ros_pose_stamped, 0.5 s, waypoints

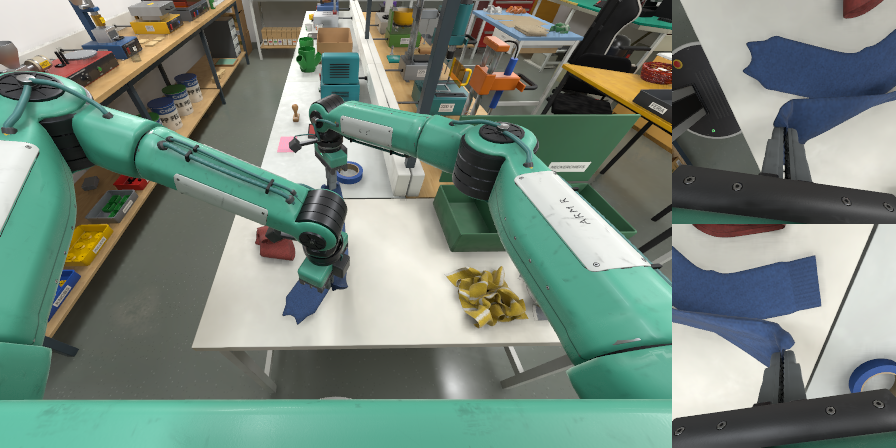R 723 13 134, -5 -2 -100, 89 45 -5, 3. L 405 19 135, 5 -2 -100, 89 -45 6, 3. Base. Head 0 49. Camera 135 0 630, 66 0 -75, 0 -100 0
right_pose: {position: {x: 0.7233, y: 0.0126, z: 0.1344}, orientation: {x: -0.524, y: -0.851, z: 0.023, w: 0.014}}
right_gripper: {position: 0.0025}
left_pose: {position: {x: 0.4046, y: 0.0190, z: 0.1349}, orientation: {x: 0.851, y: 0.525, z: 0.017, w: 0.023}}
left_gripper: {position: 0.0034}
base: {forward: 0.0000, left: 0.0000, turn_left: 0.000}
head: {pan: -0.001, tilt: 0.849}

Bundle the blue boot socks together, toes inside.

right_pose: {position: {x: 0.7231, y: 0.0724, z: 0.0688}, orientation: {x: -0.524, y: -0.851, z: 0.021, w: 0.014}}
right_gripper: {position: 0.0000}
left_pose: {position: {x: 0.4049, y: 0.0773, z: 0.0697}, orientation: {x: 0.851, y: 0.525, z: 0.015, w: 0.024}}
left_gripper: {position: 0.0062}
base: {forward: 0.0000, left: 0.0001, turn_left: 0.000}
